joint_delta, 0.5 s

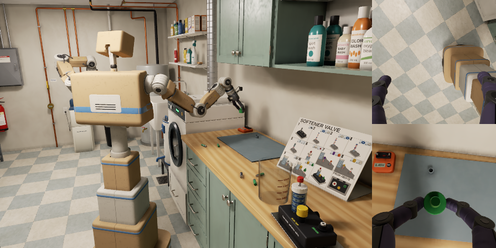R joints 34 36 33 84 7 -99 93, 401 -720 235, 31 -44 -84, -82 -58 0, 27, tips 0 -21 146, 0 23 146. L joints 132 49 -122 106 -84 26 -129, 366 370 275, 0 0 -100, 0 -100 0, 126, tips 0 75 146, 0 -74 147. Torso joints 618. Base. Camera -1497 -805 642, 94 23 -26, 24 -97 -2

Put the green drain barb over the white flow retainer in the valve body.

R500500501500500500499485t500511496i500483494 L500500500501500500501500 B497456427
